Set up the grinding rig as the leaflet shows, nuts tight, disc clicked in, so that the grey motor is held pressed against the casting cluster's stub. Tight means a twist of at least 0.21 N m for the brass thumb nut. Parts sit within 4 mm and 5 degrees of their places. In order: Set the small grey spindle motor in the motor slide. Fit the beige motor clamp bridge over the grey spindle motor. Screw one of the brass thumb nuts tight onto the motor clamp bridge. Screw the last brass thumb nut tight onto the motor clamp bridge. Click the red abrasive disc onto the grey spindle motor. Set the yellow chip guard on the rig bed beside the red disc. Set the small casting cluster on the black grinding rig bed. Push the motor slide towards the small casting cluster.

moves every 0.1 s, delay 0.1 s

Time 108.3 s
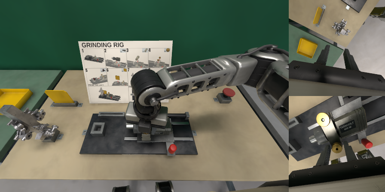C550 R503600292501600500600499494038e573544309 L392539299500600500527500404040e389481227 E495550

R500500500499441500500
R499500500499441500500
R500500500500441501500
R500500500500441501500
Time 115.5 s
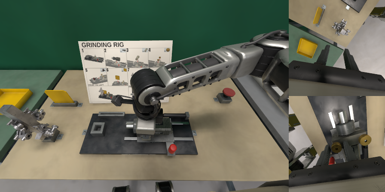C550 R503600292501600500506500600038e572537310 L392539299500600500527500404040e389481227 E495550

R500500500500441501500e500489501
R500500500500441500500
R500500500500441500500
R500500500500441500500
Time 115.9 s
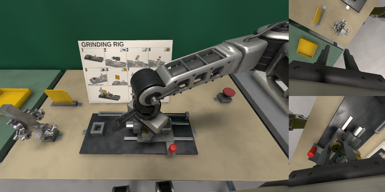C550 R503599291500600500426500567038e571533311 L392538299500600500527500404040e389481227 E495550

R501500500500441500500
R500499500500441500500
R500500500500441500500
R500500500500441500500
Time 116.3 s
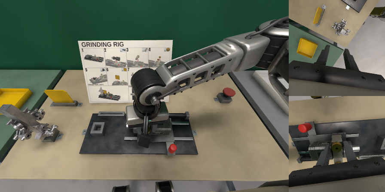C550 R503599292500600500404500473038e571531311 L392538299500600500527500404040e389481227 E495550

R500500500500441500500e498493501
R500500500500441500500
R500500500500441500500
R500500500500441500500
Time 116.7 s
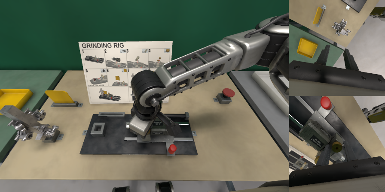C550 R503600292500600500451500413038e571529311 L392539299500600500527500404040e389481227 E495550

R500500500500454500480
R500500500500478500500
R500500500500494500500
hold
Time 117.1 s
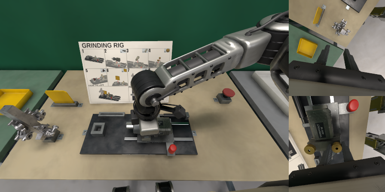C550 R503600291500600500512500401027e570528311 L392539299500600500527500404040e389481227 E495550

R500500500500514500500
R500500500500538500500
R500500500500554500500e501503500
R500500500500558500500
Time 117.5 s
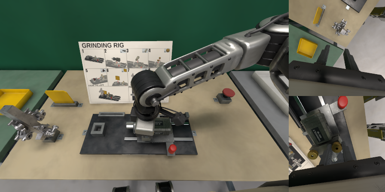C550 R503600291500600500487500401027e570529311 L392539299500600500527500404040e389481227 E495550

R500500500500559500500
R500500500500559499500
R500500500500559499500e500502501
R500500500500559500500
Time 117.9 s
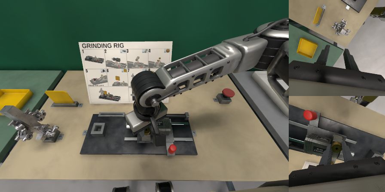C550 R503601291500600500409500457027e571531311 L392539299500600500527500404040e389481227 E495550

R500500500500559500500
R500500500500559500500
R500499500500559500500
R500499500500559499500
